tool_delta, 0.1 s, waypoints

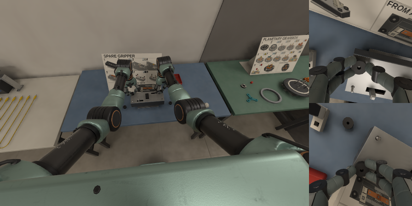R 50 632 519, 0 100 0, -80 0 -60, 15, tips 0 -16 145, 12 15 146, -12 16 146. L -158 633 498, 1 100 1, 96 -1 29, 15, tips 0 16 145, 12 -15 145, -12 -16 146. Base. Camera 1529, 0 84 54, 100 0 0

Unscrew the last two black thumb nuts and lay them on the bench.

R498501499501500394486t500523489i500480492m500482493 L500498499501500394486t500476488i500517493m500520492 B499500500
